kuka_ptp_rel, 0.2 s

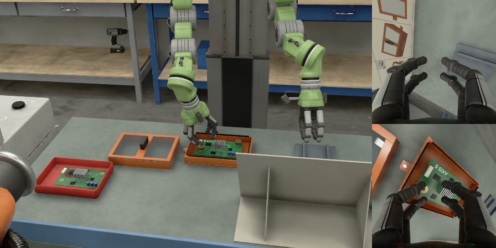R joints -11 4 47 51 74 -145 -53, 487 -52 74, -22 22 -95, -56 77 31, 30, tips 18 -23 147, 18 23 147, -18 23 146, -18 -22 146. L joints 13 -30 91 43 30 -98 29, 549 302 140, 37 8 -93, -91 -18 -37, 27, tips 18 21 146, 18 -21 147, -18 -21 147, -18 21 146. Torso joints 798. Base. Camera 1821 212 917, -84 -20 -50, -21 98 -5

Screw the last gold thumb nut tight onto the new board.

R: PTP_REL {A1 0.45, A2 1.18, A3 -4.27, A4 4.35, A5 2.21, A6 -1.54, A7 -21.40}
R: GRIP(30.0)
L: GRIP(26.8)
